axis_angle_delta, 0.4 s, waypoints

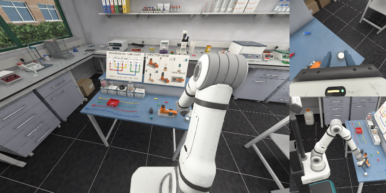R 524 -199 939, 39 -51 -76, -79 -61 0, 42. Base. Head 0 40. Camera 9 150 1546, 77 0 -64, 0 -100 0

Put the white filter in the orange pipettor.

position: -0.5 -1.7 -2.1; rotation: -0.02 0.14 -0.99 2.3
